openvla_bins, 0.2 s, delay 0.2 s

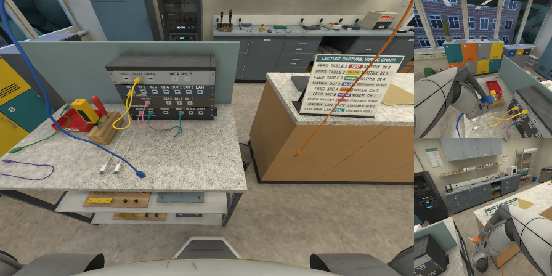R 332 -275 232, -48 15 87, 71 -52 48, 2, tips 16 35 135, 18 57 136, 7 48 67, -11 47 60. L -290 -245 205, 1 10 99, 100 0 -1, 5, tips 16 -36 134, 17 -67 136, 7 -48 67, -11 -46 60. Base. Head 0 48. Camera 1410, 0 -67 -74

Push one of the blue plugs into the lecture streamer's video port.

128 128 128 128 128 128 0 128 128 128 128 128 128 128 128 128 128 128 128 128 128 128 128 128 128 0 128 128 128 128 128 128 128 128 128 128 128 128 128 128 128 128 128
